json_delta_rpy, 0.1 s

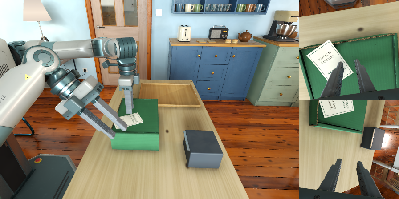R 673 -223 176, 64 1 -77, 77 1 64, 40. L 676 -3 110, 1 1 -100, 0 100 1, 30. Base. Camera 784 -594 497, -3 87 -50, 100 4 1

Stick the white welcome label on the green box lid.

{"left": {"position": {"x": -0.5, "y": -0.2, "z": -3.5}}}
